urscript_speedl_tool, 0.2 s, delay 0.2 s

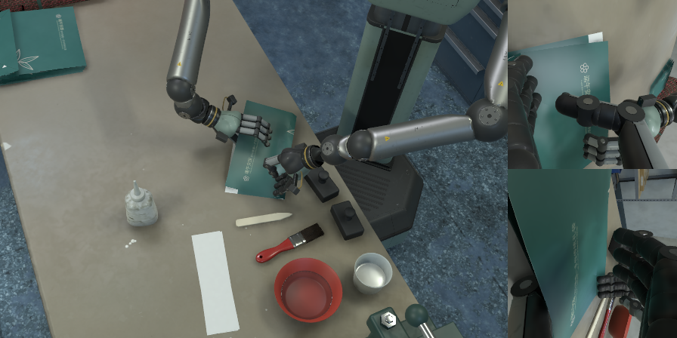R 80 1381 1007, 86 49 -14, 48 -87 -8, 39, tips 0 -25 147, 23 31 147, 0 31 147, -23 31 147. L 89 1352 884, -72 68 15, -67 -73 14, 28, tips 0 -23 117, 23 -70 148, 0 -69 148, -23 -68 149. Camera 1425, 4 83 55, 100 -5 0

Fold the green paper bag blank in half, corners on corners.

speedl(in_tool([0.091, -0.033, -0.031, 0.42, 0.01, 0.01]), a=5) # right
rq_move(188) # right
set_thumb([0.000, 0.000, 0.000]) # right
set_index([0.000, 0.000, 0.000]) # right
set_middle([0.000, 0.000, 0.000]) # right
set_ring([0.000, 0.000, 0.000]) # right
speedl(in_tool([0.000, 0.000, 0.000, 0.00, 0.00, 0.00]), a=5) # left
rq_move(190) # left
set_thumb([0.000, 0.000, 0.000]) # left
set_index([0.000, 0.000, 0.000]) # left
set_middle([0.000, 0.000, 0.000]) # left
set_ring([0.000, 0.000, 0.000]) # left
